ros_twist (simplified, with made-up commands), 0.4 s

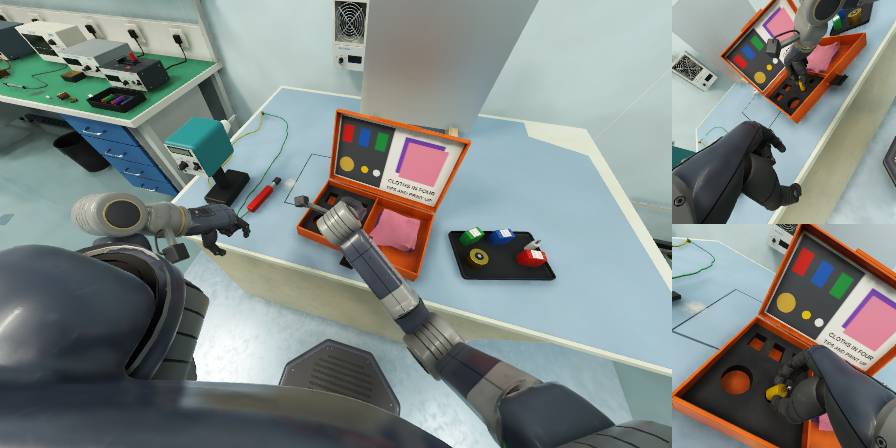R 487 119 65, 12 17 -98, 98 -15 9, 12, tips 15 31 124, 24 58 125, 7 59 126, -10 42 56, -22 41 51. L 298 339 142, 0 0 -100, -90 43 0, 33, tips 15 -14 124, 15 -80 126, 7 -44 74, -10 -40 66, -22 -39 59. Base. Camera 101 21 615, 55 16 -82, 28 -96 0

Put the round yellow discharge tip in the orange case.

right_twist: {linear: {x: -0.003, y: -0.005, z: -0.011}, angular: {x: -0.05, y: 0.05, z: 0.02}}
right_gripper: {position: 0.000}
right_thumb: {thumb_x: 0.000, thumb_y: 0.000, thumb_z: 0.000}
right_index: {index_x: 0.000, index_y: 0.000, index_z: 0.000}
right_middle: {middle_x: 0.000, middle_y: 0.000, middle_z: 0.000}
right_ring: {ring_x: 0.000, ring_y: 0.000, ring_z: 0.000}
right_little: {little_x: 0.000, little_y: 0.000, little_z: 0.000}
left_twist: {linear: {x: 0.000, y: 0.000, z: 0.000}, angular: {x: 0.00, y: 0.00, z: 0.00}}
left_gripper: {position: 0.034}
left_thumb: {thumb_x: 0.000, thumb_y: 0.000, thumb_z: 0.000}
left_index: {index_x: 0.000, index_y: 0.000, index_z: 0.000}
left_middle: {middle_x: 0.000, middle_y: 0.000, middle_z: 0.000}
left_ring: {ring_x: 0.000, ring_y: 0.000, ring_z: 0.000}
left_little: {little_x: 0.000, little_y: 0.000, little_z: 0.000}
cmd_vel: {linear: {x: 0.000, y: 0.000}, angular: {z: 0.000}}
